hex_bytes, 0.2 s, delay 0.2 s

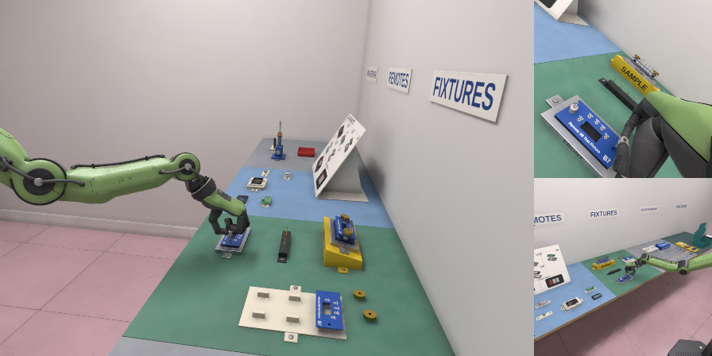R -76 435 823, 4 100 0, 100 -4 7, 1, tips 17 34 106, 18 56 109, 7 43 69, -10 41 62. Base. Camera 475, 1 31 95, 100 -4 0

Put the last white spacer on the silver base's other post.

7FC7FF81C800800800FFF800800800800800800800800800800800800800800800
